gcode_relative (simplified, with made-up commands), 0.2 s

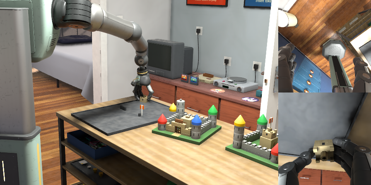R 662 -454 33, 14 -8 -99, 50 87 0, 38, tips 0 -30 145, 23 27 147, 0 26 147, -23 27 146. L 499 253 424, 0 0 -100, 0 -100 0, 126, tips 0 76 145, 23 -74 147, 0 -74 147, -23 -74 147. Base. Camera -1348 -641 613, 96 10 -26, 11 -99 1

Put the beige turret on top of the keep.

T1 G91 G1 X0.0 Y0.0 Z0.0 A0.0 B0.0 C0.0 S21.8
T1 M100 (thumb) 0.0 -1.7 0.1
T1 M100 (index) 0.0 -3.4 0.0
T1 M100 (middle) 0.0 1.5 -0.9
T1 M100 (ring) 0.0 -3.5 0.0
